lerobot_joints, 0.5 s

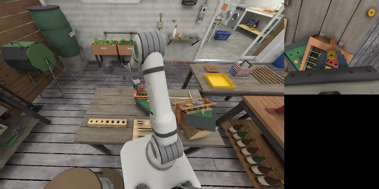R joints -1 35 103 0 42 -101, 596 7 169, 0 0 -100, 98 20 0, 29. Torso joints 562. Base. Head -17 50. Camera -2 127 789, 62 -19 -76, -29 -96 0
{"j1.pos": -0.8, "j2.pos": 34.5, "j3.pos": 103.0, "j4.pos": 0.0, "j5.pos": 42.4, "j6.pos": -100.7, "grip.pos": 26, "t1.pos": 562.1, "forward.pos": 0.0, "left.pos": 0.0, "turn_left.pos": 0.0, "pan.pos": -17.1, "tilt.pos": 49.7}

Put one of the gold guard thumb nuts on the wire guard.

{"j1.pos": -0.8, "j2.pos": 35.7, "j3.pos": 103.2, "j4.pos": 0.0, "j5.pos": 41.0, "j6.pos": -100.7, "grip.pos": 18, "t1.pos": 562.1, "forward.pos": -0.1, "left.pos": 0.0, "turn_left.pos": 0.0, "pan.pos": -17.1, "tilt.pos": 49.7}
